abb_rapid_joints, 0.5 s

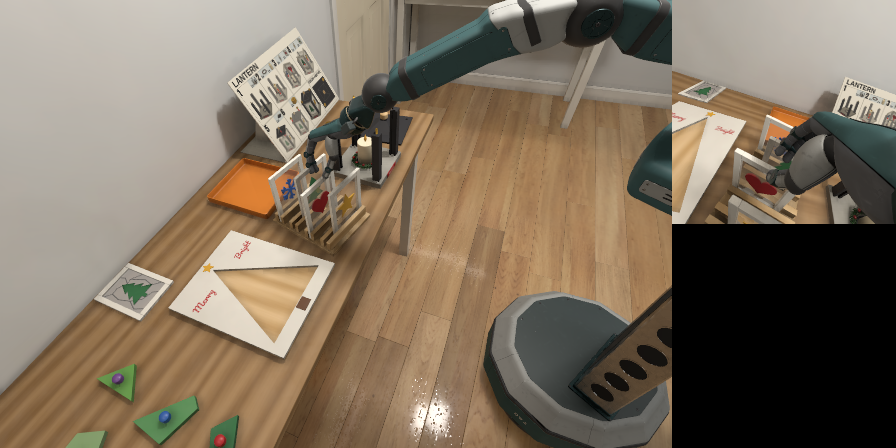R joints -42 67 53 18 35, 632 555 997, -10 37 -92, 97 26 0, 22, tips 15 28 124, 21 65 125, 4 65 125. Torso joints 740. Base. Camera 27 901 1567, 57 -35 -74, -60 -79 -9
MoveAbsJ [-41.9,66.5,52.8,18.2,34.6], vmax, fine, tool0;
g_MoveTo 22.0;
Set_thumb [15.3,28.2,124.3];
Set_index [21.2,65.1,125.2];
Set_middle [4.1,65.4,125.4];
Set_torso [740.2];
Set_base [0.0,0.0,0.0];

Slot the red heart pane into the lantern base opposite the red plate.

MoveAbsJ [-41.9,69.2,52.5,15.5,35.2], vmax, fine, tool0;
g_MoveTo 22.2;
Set_thumb [15.4,27.6,124.2];
Set_index [21.2,65.3,125.3];
Set_middle [3.9,64.8,125.0];
